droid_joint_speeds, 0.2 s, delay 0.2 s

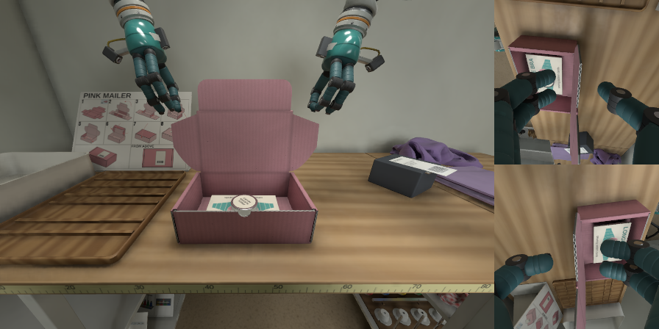R joints 92 47 -57 62 98 -96 -141, 584 -156 214, -4 27 -96, -100 4 6, 43, tips 0 -31 129, 12 30 131, -12 30 131. L joints 92 46 -53 60 97 -100 -143, 584 167 229, -6 -27 -96, 100 2 -6, 43, tips 0 31 145, 12 -30 146, -12 -29 146. Torso joints 474. Base. Head 0 22. Camera 201 0 243, 93 0 -37, 0 -100 0

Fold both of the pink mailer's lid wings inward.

[-0.11, -0.01, -0.02, 0.15, -0.04, 0.12, 0.09, 0.76, 0.000, 0.000, 0.000, 0.000, 0.000, 0.000, 0.000, 0.000, 0.000, -0.02, -0.01, -0.20, 0.04, 0.09, 0.20, 0.01, 0.74, 0.000, -0.005, 0.000, 0.000, 0.000, 0.000, 0.000, 0.000, 0.000, -0.008, 0.000, 0.000, 0.00, 0.00, 0.00]
